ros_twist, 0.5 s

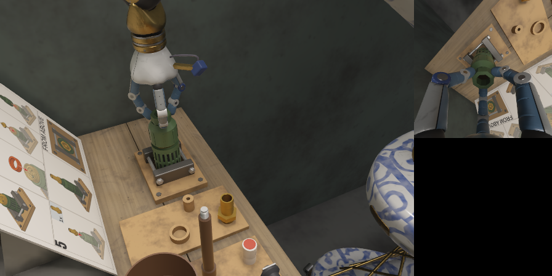R 583 -226 161, 0 0 -100, 85 53 0, 34, tips 0 -25 146, 22 13 146, -22 13 146. Base. Camera 593 383 580, -13 -77 -63, -98 20 -5

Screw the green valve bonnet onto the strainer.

twist: {linear: {x: 0.000, y: 0.001, z: 0.000}, angular: {x: 0.00, y: 0.00, z: -2.03}}
gripper: {position: 0.020}
thumb: {thumb_x: 0.000, thumb_y: 0.000, thumb_z: 0.000}
index: {index_x: 0.000, index_y: 0.000, index_z: 0.000}
middle: {middle_x: 0.000, middle_y: 0.000, middle_z: 0.000}
cmd_vel: {linear: {x: 0.000, y: 0.000}, angular: {z: 0.000}}
